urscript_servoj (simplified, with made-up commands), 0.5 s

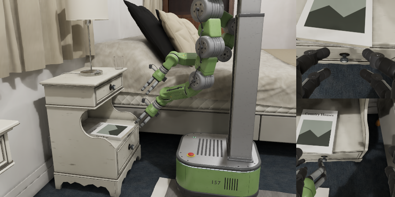R joints -17 -61 68 85 150 63 -86, 449 -134 564, 64 0 -77, 0 -100 0, 126, tips 18 -74 147, 18 74 147, -18 74 147, -18 -74 147. L joints -42 -9 13 67 125 52 -38, 472 -3 378, 68 0 -73, 0 -100 0, 48, tips 18 33 147, 18 -32 147, -18 -32 147, -18 32 147. Torso joints 440. Camera 31 1533 968, 23 -94 -26, -97 -24 -2
right: servoj([-0.2966, -1.0592, 1.1860, 1.4812, 2.6094, 1.1070, -1.5008])
right: rq_move(0)
right: set_thumb([0.018, -0.074, 0.147])
right: set_index([0.018, 0.074, 0.147])
right: set_middle([-0.018, 0.074, 0.147])
right: set_ring([-0.018, -0.074, 0.147])
left: servoj([-0.7401, -0.1535, 0.2239, 1.1699, 2.1842, 0.9084, -0.6618])
left: rq_move(157)
left: set_thumb([0.018, 0.033, 0.147])
left: set_index([0.018, -0.032, 0.147])
left: set_middle([-0.018, -0.032, 0.147])
left: set_ring([-0.018, 0.032, 0.147])
set_torso([0.440])

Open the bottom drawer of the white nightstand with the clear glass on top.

right: servoj([-0.2950, -1.0671, 1.1939, 1.4935, 2.6084, 1.1209, -1.5107])
left: servoj([-0.7388, -0.1665, 0.2355, 1.1875, 2.1912, 0.9225, -0.6826])
left: rq_move(158)
left: set_thumb([0.018, 0.032, 0.147])
set_torso([0.386])
